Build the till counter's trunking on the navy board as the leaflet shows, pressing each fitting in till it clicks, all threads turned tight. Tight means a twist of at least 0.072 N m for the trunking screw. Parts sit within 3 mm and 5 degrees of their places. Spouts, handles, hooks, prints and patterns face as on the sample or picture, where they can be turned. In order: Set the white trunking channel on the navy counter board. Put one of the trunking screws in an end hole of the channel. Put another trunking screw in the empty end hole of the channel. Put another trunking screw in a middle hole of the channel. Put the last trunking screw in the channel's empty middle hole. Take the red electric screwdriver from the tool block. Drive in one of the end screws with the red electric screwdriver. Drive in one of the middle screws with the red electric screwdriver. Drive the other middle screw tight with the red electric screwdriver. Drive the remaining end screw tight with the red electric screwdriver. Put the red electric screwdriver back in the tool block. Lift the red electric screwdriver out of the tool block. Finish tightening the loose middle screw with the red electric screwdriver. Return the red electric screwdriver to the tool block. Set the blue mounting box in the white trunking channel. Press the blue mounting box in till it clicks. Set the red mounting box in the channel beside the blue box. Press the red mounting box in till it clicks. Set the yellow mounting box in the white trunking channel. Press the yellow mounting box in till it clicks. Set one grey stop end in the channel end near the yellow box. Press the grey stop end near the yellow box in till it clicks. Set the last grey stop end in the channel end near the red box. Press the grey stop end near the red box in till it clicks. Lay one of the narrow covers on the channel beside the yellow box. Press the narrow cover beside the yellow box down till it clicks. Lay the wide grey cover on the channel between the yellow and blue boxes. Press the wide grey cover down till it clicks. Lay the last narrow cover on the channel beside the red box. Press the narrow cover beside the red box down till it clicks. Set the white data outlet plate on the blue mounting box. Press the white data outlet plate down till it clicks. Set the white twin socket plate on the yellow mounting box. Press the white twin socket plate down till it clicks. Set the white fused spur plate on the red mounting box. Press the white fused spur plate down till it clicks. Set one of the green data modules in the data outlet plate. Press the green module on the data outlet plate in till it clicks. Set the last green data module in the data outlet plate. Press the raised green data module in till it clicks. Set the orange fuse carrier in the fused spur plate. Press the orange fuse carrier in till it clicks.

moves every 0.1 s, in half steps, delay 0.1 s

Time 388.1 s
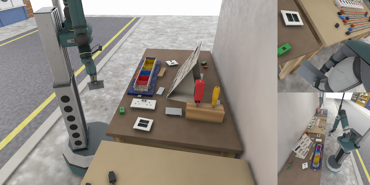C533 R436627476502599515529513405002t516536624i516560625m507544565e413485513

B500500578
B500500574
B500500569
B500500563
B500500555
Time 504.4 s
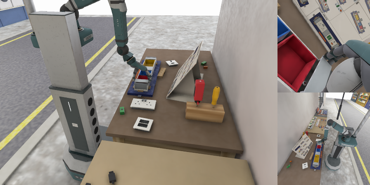C533 R498652522500599487598498480089t515496624i524601626m506599625e460513535

R500510500
hold
R500502500
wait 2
R500502500
R499504498
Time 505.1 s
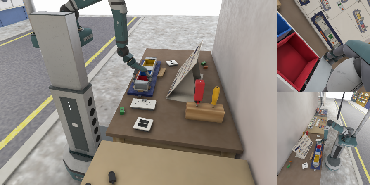C533 R498654522500599487598498480089t515496624i524601626m506599625e460514534

hold
R501502497
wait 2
Rt500505501m500497500
Rt500502500i500499500m500499500
Rt500499500i500501500m500501500
Rt500497500i500503499m500503500
Rt500495500m500505500
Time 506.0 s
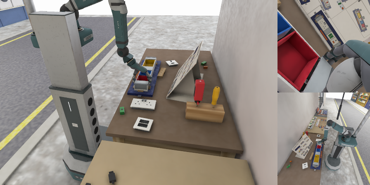C533 R498655522500599487598498480092t515494624i524602626m506600625e460515534

Rt500494499i500503499m500505500
Rt500497499i500501500
Rt500499500
hold
hold
Rt500501500
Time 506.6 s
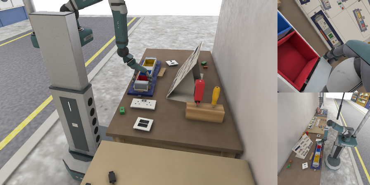C533 R498655522500599487598498480096t515488623i524604625m506605625e460515534

Ri500501500
hold
hold
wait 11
R500490500
R500478500t500509501i500493501m500494500
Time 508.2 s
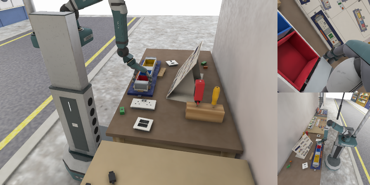C533 R498654522500599487598498480096t515489623i524605625m506605625e460515534

R498474501t500517501i500486501m500488500
R498478501500502500500i500487500m500488500
R507486497502504499500t500507500i500490499m500488500
R516494493504506500500t500505500i500496500m500495500
R521498493506508499500i500496500m500495500
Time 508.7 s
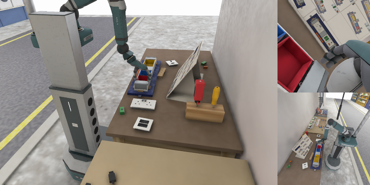C533 R500649521500599489598498478068t515506624i524588625m506589625e458510535

R519500493506508499500t500505500i500498500m500499500
R518500492506508499500t500508500i500496500m500498500
R518500492505508498500t500500501i500499500m501498500
R519500493505508498500t500498500
R519500493504506500500m500499500
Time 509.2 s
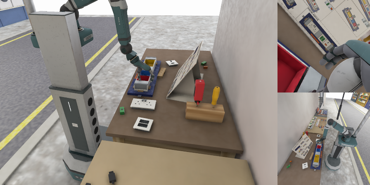C533 R504649520500600494596498471060t515511625i524585625m506586625e458511534

R515506493504506500500
R509512496t500499500
R505514498502502499500
R503512501
R500514500
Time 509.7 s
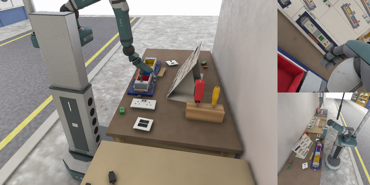C533 R508651519500600497594499467063t515507624i524585625m506586625e459513534

R498520501
R498524501
R496526502t500503500
R496528502
Rt501504501
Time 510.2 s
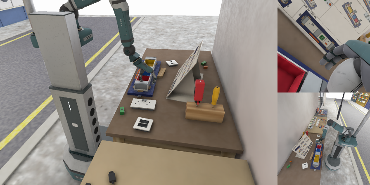C533 R508652519498600498594501467064t514506624i524585625m506586625e460514534

hold
hold
R496504500t502505501
R496482500t502499501i500507500m500506500
R500462500t502486501i500518500m500518500
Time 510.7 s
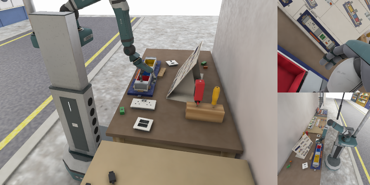C533 R507651519498600498594501467061t515509625i524585625m506586625e460513534

R498450501t500479498m500519500
R498466501
Ri500505499
Rt499497499
hold
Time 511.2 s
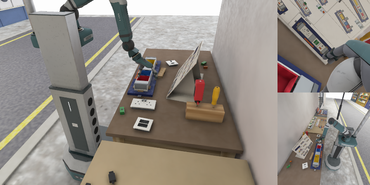C533 R507644519500600497595499467096t516489623i524605625m506606625e456507535

hold
hold
R500500500
B499500499
B494500497
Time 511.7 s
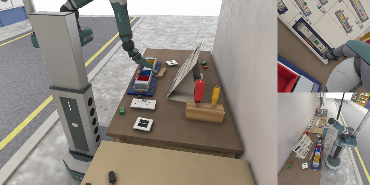C533 R507644519500600497595499467096t515487623i524604625m506606625e456507535

B485500494
B474500490
B464500485
B455501481
B447501478
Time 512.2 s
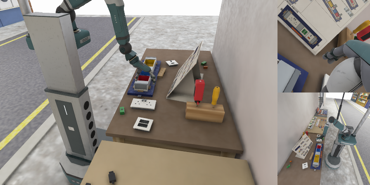C533 R501644499500600497593499463096t515487623i524604625m506606625e451507517

B441501477
B437501476
B433502473
B431502472
R499500498 B431502473
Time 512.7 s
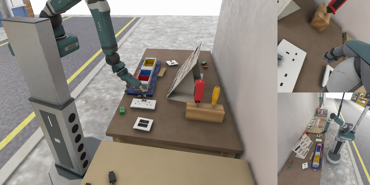C533 R486644460500600497589499455096t515487623i524604625m506606625e439507487

B434501475
B437501476
B442501477
B448501478
B456501482
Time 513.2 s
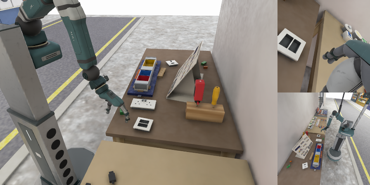C533 R465644419500600497585499447096t515487623i524604625m506606625e421507449

R501500504 B465501486
B475501491
B485500495
hold
hold
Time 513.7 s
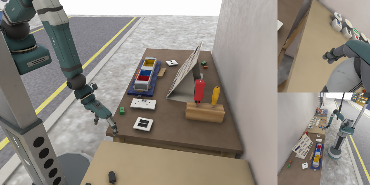C533 R455644402500600497583499444096t515487623i524604625m506606625e411507431

hold
hold
hold
hold
hold
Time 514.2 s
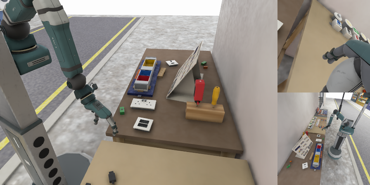C533 R456644402500600497583499444096t515487623i524604625m506606625e411507431

hold
hold
hold
hold
hold
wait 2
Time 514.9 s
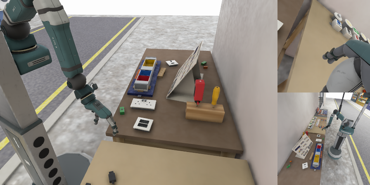C533 R456644402500600497583499444096t515487623i524604625m506606625e411507431

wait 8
R516504510500496500500
R536508522500492500500
R558514535502488499500
R574518548503486500500
R582520552503484500500
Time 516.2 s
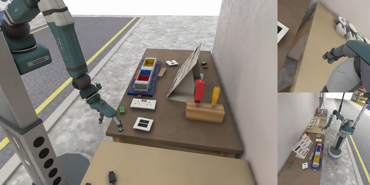C533 R463646407500600497586499448096t515487623i524604625m506606625e414509434

R584518555502484499500
R586518556502484499500
R583520556502486499500
R576518551502488499500
R567514543502490499500
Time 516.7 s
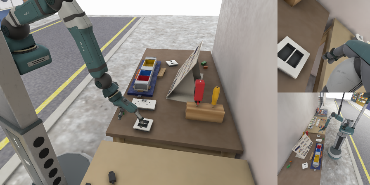C533 R485651421500600499592500461096t515487623i524604625m506606625e424518443

R552510535502492499500
R539510528500494500500
R521504516
hold
hold
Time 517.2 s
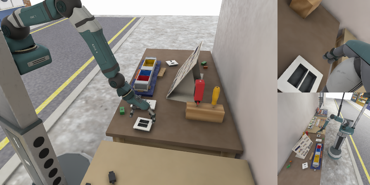C533 R497654429500600500595500468096t515487623i524604625m506606625e428524448

R500500500500500500500
hold
hold
hold
hold
hold
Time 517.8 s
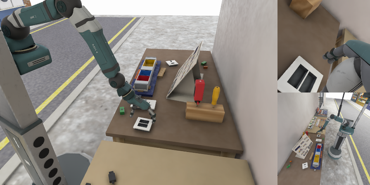C533 R497654429500600500595500468096t515487623i524604625m506606625e428525448

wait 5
R504516507
R506532516502498499500
R507544518
R506546513
R502542506
